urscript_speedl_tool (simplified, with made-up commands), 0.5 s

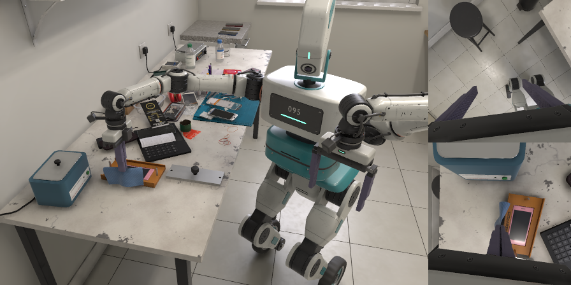R -341 768 1025, -2 100 -7, 24 7 97, 2. L 324 644 730, 0 100 0, -73 0 68, 128. Base. Camera 854, -1 54 84, 100 1 0

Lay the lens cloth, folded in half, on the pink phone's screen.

right: speedl(in_tool([0.001, 0.123, 0.039, 0.00, 0.00, 0.00]), a=5)
right: rq_move(255)
left: speedl(in_tool([0.000, 0.000, 0.000, 0.00, 0.00, 0.00]), a=5)
left: rq_move(0)
set_base([0.000, 0.000, 0.000])
